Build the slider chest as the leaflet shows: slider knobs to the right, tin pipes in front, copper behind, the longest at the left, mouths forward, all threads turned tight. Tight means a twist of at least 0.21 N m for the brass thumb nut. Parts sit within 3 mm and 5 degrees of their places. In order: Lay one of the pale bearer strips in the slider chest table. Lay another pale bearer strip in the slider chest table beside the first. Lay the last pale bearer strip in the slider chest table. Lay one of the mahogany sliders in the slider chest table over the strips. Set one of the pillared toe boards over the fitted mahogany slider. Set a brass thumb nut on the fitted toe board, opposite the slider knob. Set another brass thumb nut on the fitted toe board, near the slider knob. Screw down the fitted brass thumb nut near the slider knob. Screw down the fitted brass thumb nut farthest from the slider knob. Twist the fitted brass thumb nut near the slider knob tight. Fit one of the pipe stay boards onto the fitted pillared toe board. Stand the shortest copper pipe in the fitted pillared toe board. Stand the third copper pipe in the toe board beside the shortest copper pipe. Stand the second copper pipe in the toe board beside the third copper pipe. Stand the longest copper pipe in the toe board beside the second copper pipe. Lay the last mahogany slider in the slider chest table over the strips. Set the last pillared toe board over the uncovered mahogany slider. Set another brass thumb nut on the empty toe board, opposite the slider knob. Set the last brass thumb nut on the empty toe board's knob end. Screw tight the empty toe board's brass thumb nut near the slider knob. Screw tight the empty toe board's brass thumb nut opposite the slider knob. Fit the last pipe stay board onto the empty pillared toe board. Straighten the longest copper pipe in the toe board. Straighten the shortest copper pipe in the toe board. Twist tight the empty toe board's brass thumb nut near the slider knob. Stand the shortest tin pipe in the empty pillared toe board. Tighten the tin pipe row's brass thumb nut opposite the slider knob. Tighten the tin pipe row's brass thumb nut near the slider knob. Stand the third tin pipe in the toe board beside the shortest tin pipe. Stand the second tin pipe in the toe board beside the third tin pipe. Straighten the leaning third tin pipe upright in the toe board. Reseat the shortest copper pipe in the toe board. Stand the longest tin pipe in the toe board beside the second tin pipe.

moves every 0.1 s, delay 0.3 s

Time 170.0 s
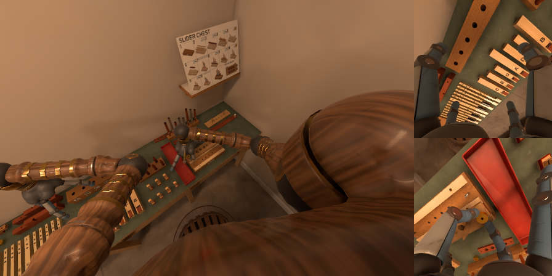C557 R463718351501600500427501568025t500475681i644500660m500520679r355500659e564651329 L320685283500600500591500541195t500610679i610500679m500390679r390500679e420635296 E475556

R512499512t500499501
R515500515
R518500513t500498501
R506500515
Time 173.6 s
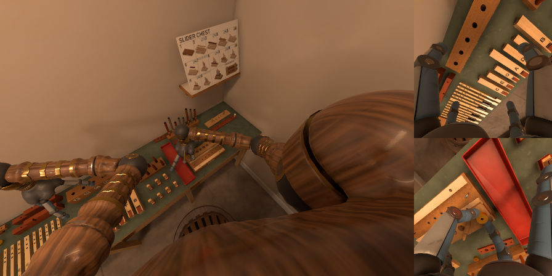C557 R462718351501600500427501568025t500475681i644500660m499519679r355500659e564651330 L320685283500600500591500541195t500610679i610500679m500390679r390500679e420635297 E475556

R512499512t500499500
R515500515m497500500
R518500513m495498500
R506500515m494494498
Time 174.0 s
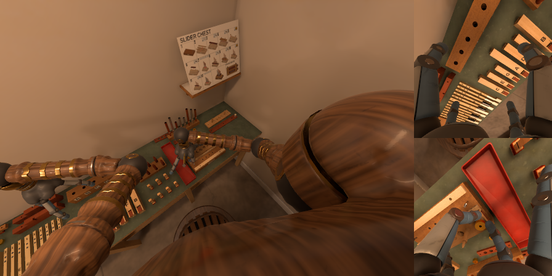C557 R464718347500600500427500568018t500482678i644500660m503520679r355500659e567652327 L320685283500600500591500541195t500610679i610500679m500390679r390500679e421635297 E475556

R490500514m493490496e486494512
R486499501m497495498e485497508
R489499487m499499499e491502500
R485499482m502501500e488504498
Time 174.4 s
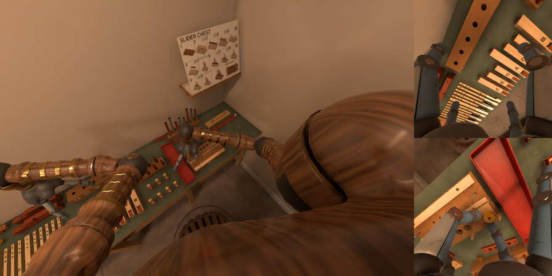C557 R468718353500600500427500568022t500481678i644500660m502523680r355500659e569651328 L320685283500600500591500541195t500610679i610500679m500390679r390500679e420635297 E475556

R482499485t500506498e485503500
R495499485t500508497e497504496
R511500485t500508497e512504492
R515500498t500502499
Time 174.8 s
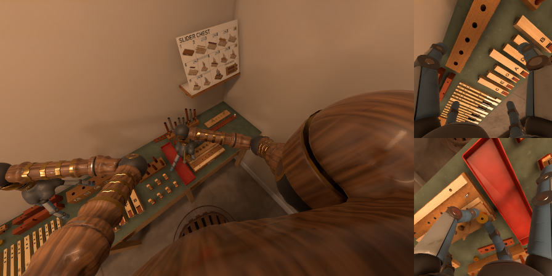C557 R462718351501600500427501568024t500475681i644500660m499519678r355500659e564651329 L320685283500600500591500541195t500610679i610500679m500390679r390500679e420635297 E475556

R512499512t500499500
R515499515t500498501m497500500
R518500513m495498500
R511500512
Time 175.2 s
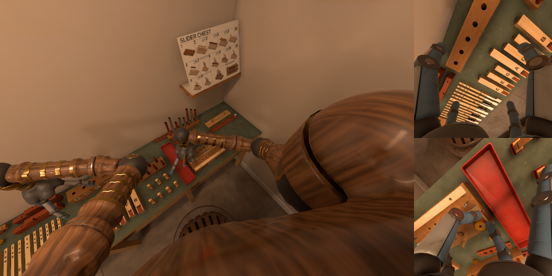C557 R464719347500600500427500568018t500483678i644500660m503520679r355500659e567652328 L320685283500600500591500541195t500610679i610500679m500390679r390500679e421635297 E475556

R501500510m494490496
R497499506
Rm499499499
hold
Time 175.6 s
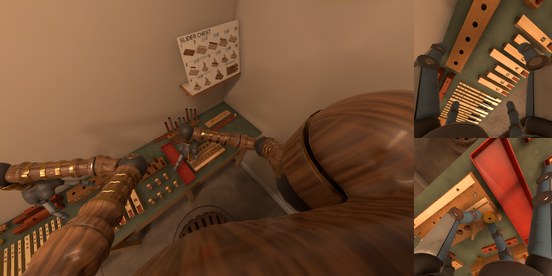C557 R469718352500600500427500568023t500481679i644500660m502524681r355500659e570651328 L320685283500600500591500541195t500610679i610500679m500390679r390500679e421635297 E475556

hold
R495500502
R490500503
R490499494
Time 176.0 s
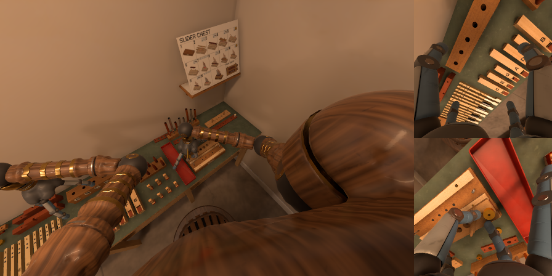C557 R468718354500600500427500568018t500480679i644500660m499519678r355500659e569650329 L320685283500600500591500541195t500610679i610500679m500390679r390500679e421635297 E475556

R491499484t500501499
R485500481
R482499485t500506497e485502502
R495499485t500508496e498502499
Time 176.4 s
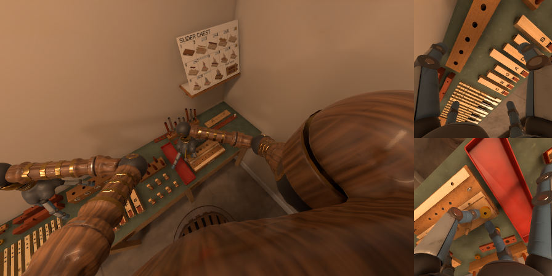C557 R465719355501600500427501568022t500478680i644500660m499519678r355500659e566650330 L320685283500600500591500541195t500610679i610500679m500390679r390500679e420635297 E475556

R511500485t500508496e512503493
R515500498t500502499
R512499512t500499501
R515499515
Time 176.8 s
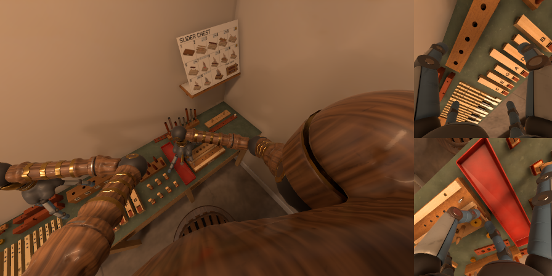C557 R461718348501600500427500568020t500480679i644500660m500519678r355500659e563651329 L320685283500600500591500541195t500610679i610500679m500390679r390500679e421635297 E475556

R518500513t500498501m495498499
R506500515m494493498
R490499514m494491496
R486499501m498496498
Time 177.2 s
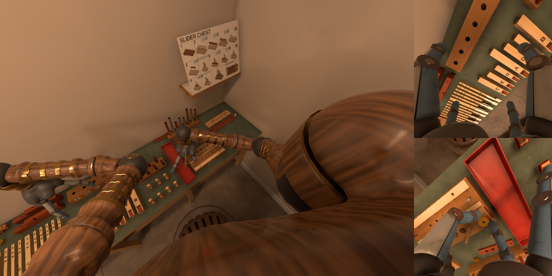C557 R466718350500600500427500568025t500481678i644500660m506526681r355500659e568651328 L320685283500600500591500541195t500610679i610500679m500390679r390500679e421635297 E475556

R489500486m500499500
R485500482t500504499m502501501
R482499486t500506498
R495499486t500508497e498502499
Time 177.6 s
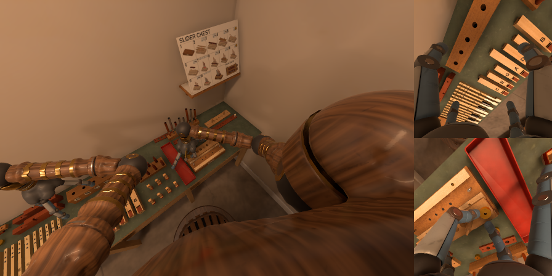C557 R465718355501600500427501568022t500478680i644500660m499519678r355500659e566650330 L320685283500600500591500541195t500610679i610500679m500390679r390500679e420635297 E475556

R511499485t500508496e513502494
R516499497t500503498e514500496
R512499511t500499500e508496502
R515500515e509495503
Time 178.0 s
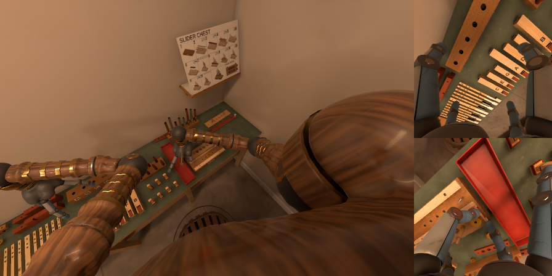C557 R461718348501600500427500568020t500479680i644500659m500519679r355500659e563652329 L320685283500600500591500541195t500610679i610500679m500390679r390500679e421635297 E475556

R518500514t500498501m495498499e512496501
R506500515e500496506
R490500514m493490496e486496511
R486499501m497495498e485499506
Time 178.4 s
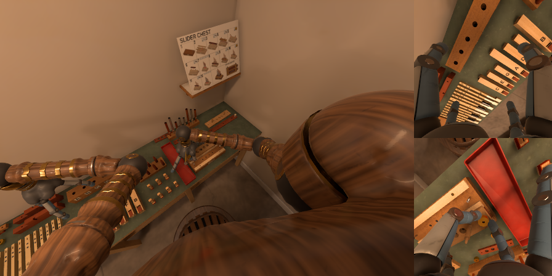C557 R466718350500600500427500568024t500481678i644500659m507525681r355500659e568651328 L320685283500600500591500541195t500610679i610500679m500390679r390500679e421635297 E475556

R489499486m499499500e490503499
R485499482e488504498
R482499486t500506498e485503500
R495500486t500508497m501501500e497503496
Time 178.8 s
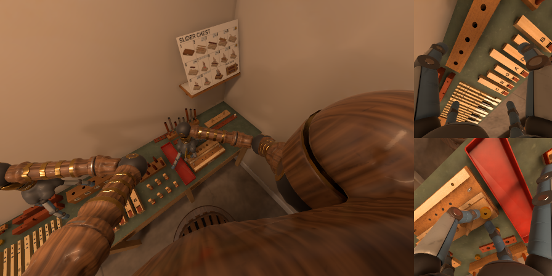C557 R465718354501600500427501568022t500477680i644500659m499519678r355500659e566650330 L320685283500600500591500541195t500610679i610500679m500390679r390500679e420635296 E475556

R511500485t500508497e512504492
R515499497t500503499
R512499512t500499500
R515500516t500498501
